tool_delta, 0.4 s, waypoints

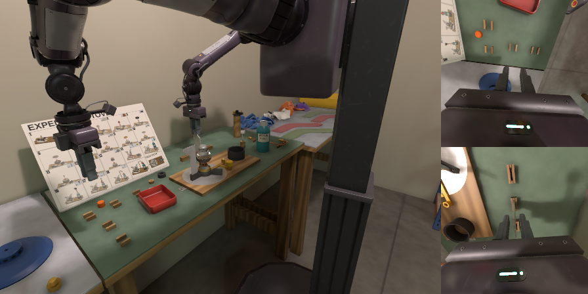R -128 317 1018, 0 100 0, -74 0 68, 20. L -335 253 497, 0 100 0, 78 0 -63, 22. Base. Camera 434, -1 36 93, 100 4 0

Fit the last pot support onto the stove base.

R500500500500500500480 L500500500 B500500500
